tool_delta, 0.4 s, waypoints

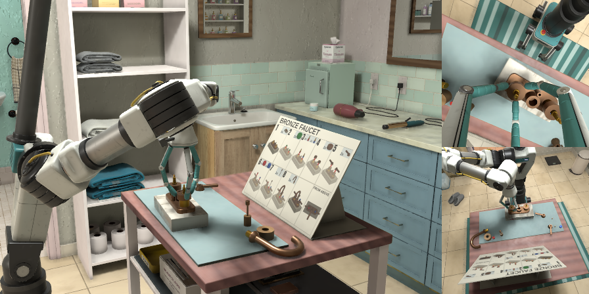R -110 480 1351, 0 100 0, -38 0 93, 40, tips 0 -23 199, 22 17 199, -25 15 199. Base. Camera 581, 0 25 97, 100 1 0

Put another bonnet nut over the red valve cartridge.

R498502500500500402512t500491500i505500500m496503500 B500501500
